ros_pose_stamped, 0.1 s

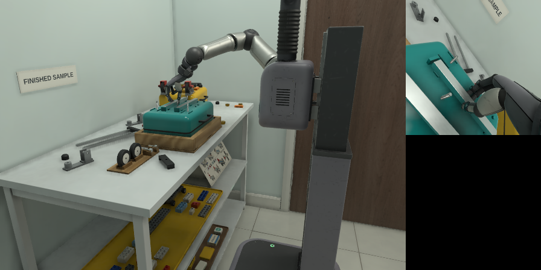R 498 -84 907, -6 0 -100, 100 6 -6, 11, tips 13 26 105, 20 50 105, 5 49 105, -8 36 46. Base. Camera -43 1019 1153, 34 -89 -31, -94 -35 -1
pose: {position: {x: 0.4976, y: -0.0838, z: 0.9070}, orientation: {x: -0.685, y: -0.728, z: 0.022, w: 0.020}}
gripper: {position: 0.0110}
thumb: {thumb_x: 0.0127, thumb_y: 0.0259, thumb_z: 0.1052}
index: {index_x: 0.0199, index_y: 0.0501, index_z: 0.1049}
middle: {middle_x: 0.0048, middle_y: 0.0489, middle_z: 0.1054}
ring: {ring_x: -0.0084, ring_y: 0.0358, ring_z: 0.0465}
base: {forward: 0.0000, left: 0.0000, turn_left: 0.000}

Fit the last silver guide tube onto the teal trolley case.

pose: {position: {x: 0.4955, y: -0.0804, z: 0.9069}, orientation: {x: -0.685, y: -0.729, z: 0.010, w: 0.005}}
gripper: {position: 0.0000}
thumb: {thumb_x: 0.0127, thumb_y: 0.0435, thumb_z: 0.0997}
index: {index_x: 0.0190, index_y: 0.0440, index_z: 0.1032}
middle: {middle_x: 0.0045, middle_y: 0.0391, middle_z: 0.1008}
ring: {ring_x: -0.0084, ring_y: 0.0358, ring_z: 0.0464}
base: {forward: 0.0000, left: -0.0001, turn_left: 0.000}
